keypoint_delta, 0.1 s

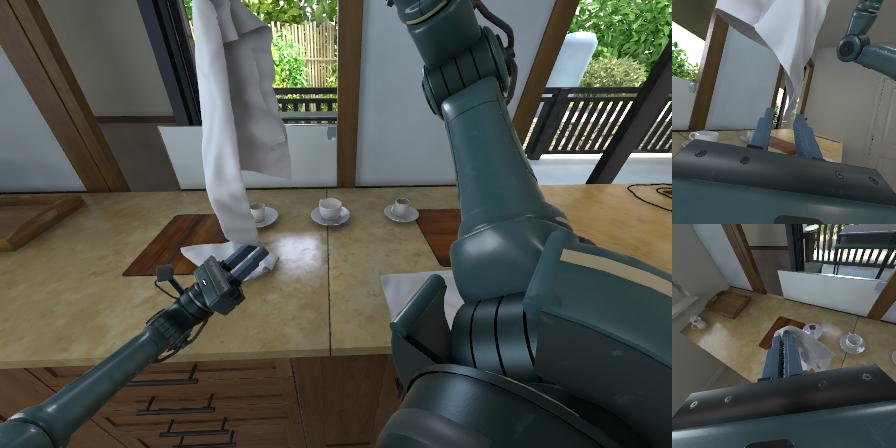R -148 -77 406, -55 50 67, 78 0 63, 4. L -155 321 394, 70 -45 54, 60 -2 -80, 29. Head -47 34. Camera 528, 0 55 83, 100 0 0

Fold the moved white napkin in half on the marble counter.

R500500500496500497503500503 L505497504500500500500500499
